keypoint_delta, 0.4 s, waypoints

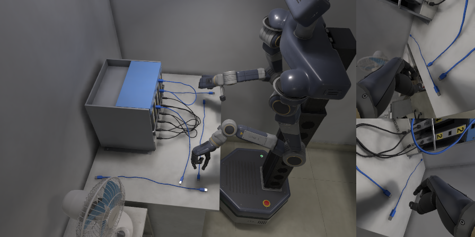R 140 1118 1166, 3 82 58, -100 -2 7, 11, tips 15 28 125, 16 65 125, 7 43 74, -10 40 66, -21 40 59. L 79 1119 637, -8 82 -57, 99 2 -11, 11, tips 15 -28 124, 15 -66 125, 7 -43 74, -10 -41 66, -22 -39 60. Base. Camera 1234, -1 77 64, 100 2 0

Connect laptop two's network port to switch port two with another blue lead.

R501618460502468537493468535t499499500i499501501m500500500r500500499l500500500 L507617531492467462492467463t500500500i500500500m500500500r500500500l501500500 B500500500
